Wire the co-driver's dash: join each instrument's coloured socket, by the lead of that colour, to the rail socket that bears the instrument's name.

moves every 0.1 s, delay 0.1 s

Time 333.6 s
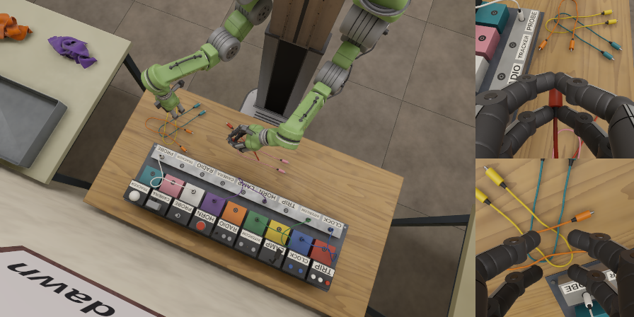C576 R432770368500600500573500432023t518480647i518520647m482520646r482480647e487728417 L497750329429568517523499597000t518504645i518495645m482492647r482510647e584725380

L514452479500488503500e501491496
L514452480500488502500e499492493
L513451482500488502500e497495490
Re500500499 L512450483500487502500e495496487
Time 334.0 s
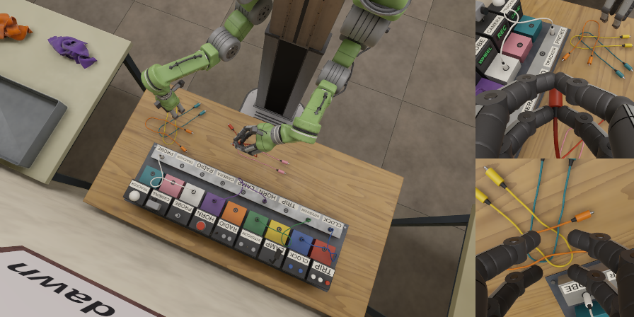C576 R432770368500600500573500431023t518480647i518520647m482520646r482480647e487728417 L503730320425565504505500600000t518504645i518495645m482492647r482510647e585721378

Re500498500 L511449484500487502500e494495484
Re500497500 L510449486500488502500e492492482
L509449488500488501500
L509451489500489501500
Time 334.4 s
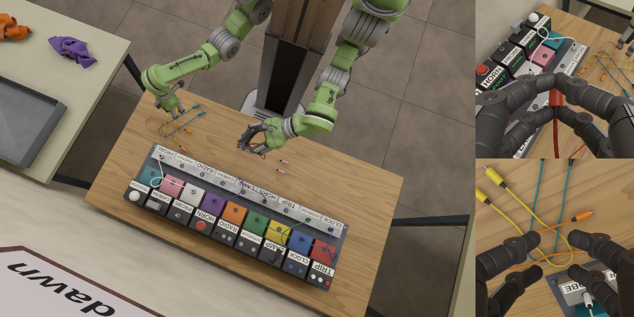C576 R432770368500600500573500431023t518480647i518520647m482520646r482480647e487728418 L507709312423563490487500599000t518504645i518495646m482492647r482510647e583719372

L508455490499490501500
L507461491499491501500
L506466493500492501500
L506473494500493501500
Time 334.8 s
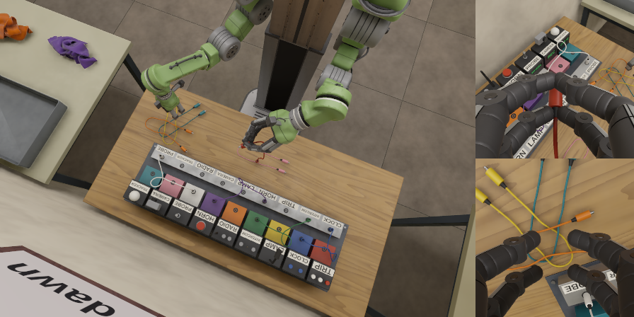C576 R432770368500600500573500431023t518480647i518520647m482520646r482480647e487728418 L509692308425562480474500596000t518504645i518495645m482492647r482510647e580710368

L505478496499494501500
L503487498
hold
hold
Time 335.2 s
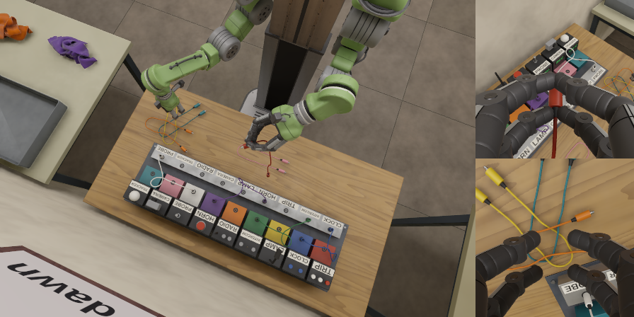C576 R432770368500600500573500431023t518480647i518520647m482520646r482480647e487728418 L511684306426562474467500595000t518504645i518495645m482492647r482510647e579707364

hold
hold
hold
hold
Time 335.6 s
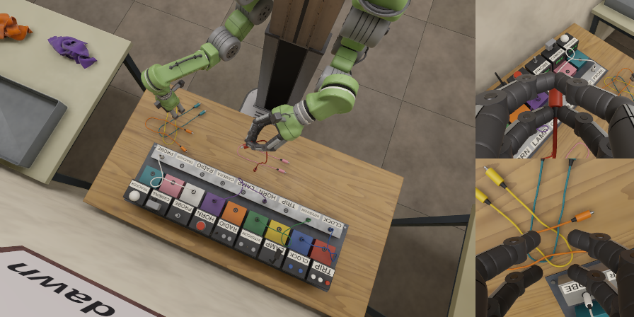C576 R432770368500600500573500431023t518480647i518520647m482520646r482480647e487728418 L511684306425562474467500595000t518504645i518495645m482492647r482510647e579707364

hold
hold
hold
hold
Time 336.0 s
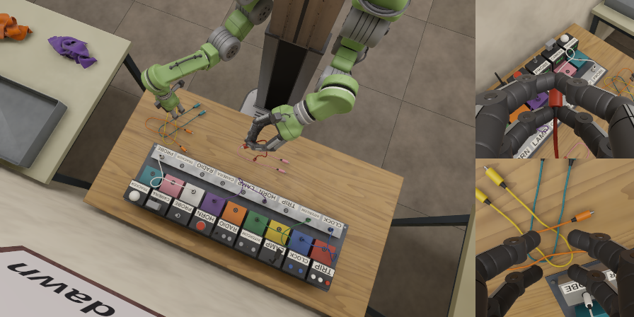C576 R432770368500600500573500432023t518480647i518520647m482520646r482480647e487728418 L511684306425562474467500595000t518504645i518495645m482492647r482510647e579707364

L501499501
hold
hold
hold
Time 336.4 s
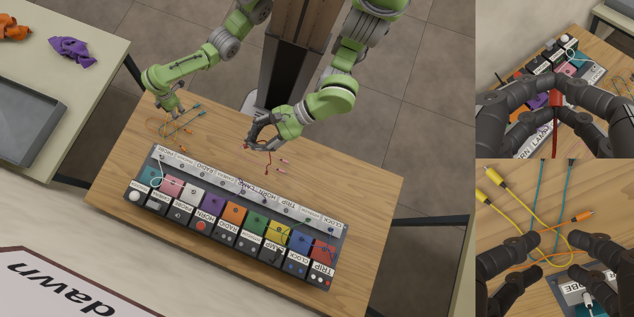C576 R432770368500600500573500431023t518480647i518520647m482520646r482480647e487728418 L511684306425562474467500595000t518504645i518495645m482492647r482510647e579707364

hold
hold
hold
hold
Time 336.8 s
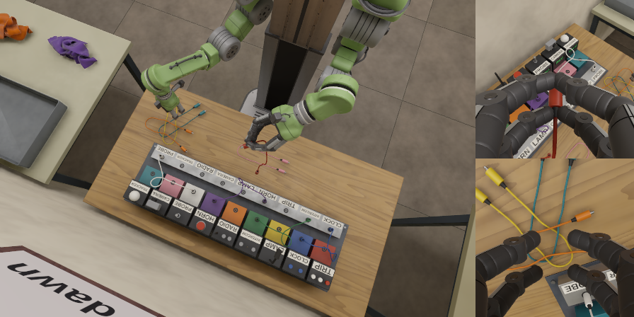C576 R432770368500600500573500431023t518480647i518520647m482520646r482480647e487728418 L511684306425562474467500595000t518504645i518495645m482492647r482510647e579707364

Re500499500 L514499497500497500500e502506496
L528499493500493500500
L539500490500490500500
L544500489500489500500
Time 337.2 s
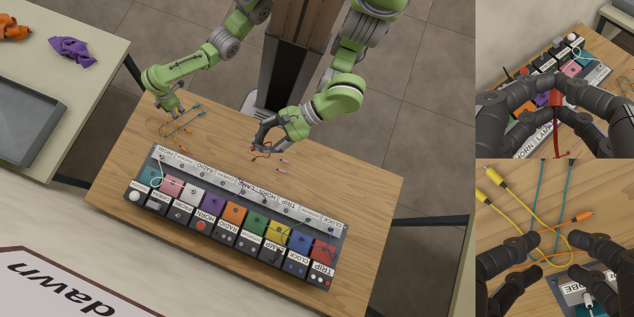C576 R432770368501600500573500432023t518480647i518520647m482520646r482480647e487727418 L518684304427561470462500592000t518504645i518495645m482492647r482510647e580709363

L549500488500488500500
L552500487500487500500
L553500486500487500500
L554500485500486499500
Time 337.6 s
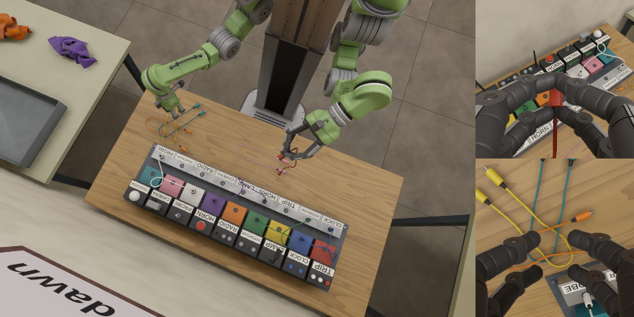C576 R432770368500600500573500432023t518480647i518520647m482520646r482480647e487727418 L538684298433561457446500584000t518504645i518495645m482492647r482510647e587711365

L553500485500486499500
L554500486500486499500
L554499486500486500500
L554499486500486500500
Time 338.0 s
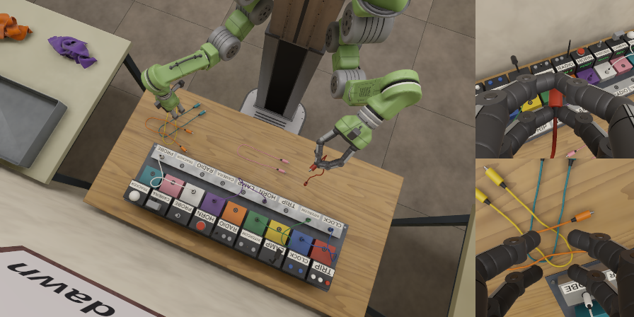C576 R432770368500600500573500432023t518480647i518520647m482520646r482480647e487727418 L560684291443561446431500572000t518504645i518495645m482492647r482510647e593711366

L553500486500486499500
L553500486500486499500
L554500485500486499500
L554500485500486500500
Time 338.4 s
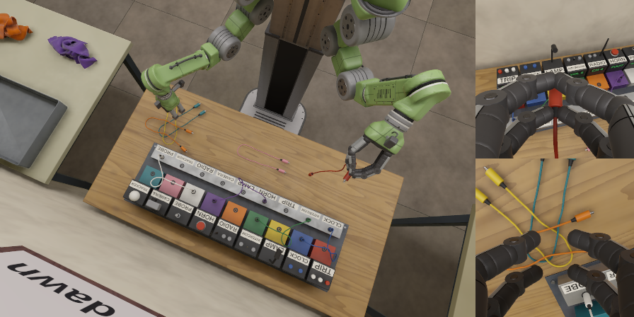C576 R432770368500600500573500432023t518480647i518520647m482520646r482480647e487727418 L582684285454561436418500558000t518504645i518495645m482492647r482510647e599711366

L553499486500486500500
L553499486500486500500
L553499486500486499500
L553500486500486499500
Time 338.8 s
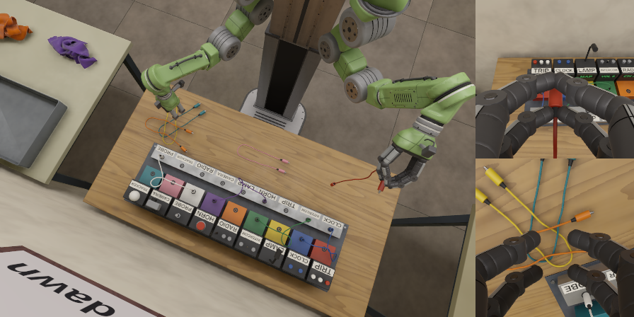C576 R432770368500600500573500432023t518480647i518520647m482520646r482480647e487727418 L605685278467562429409499541000t518504645i518495645m482492647r482510647e605709364

L553500486499486499500
L552501486499486500500
L547503488501488499500
L538506491502491499500
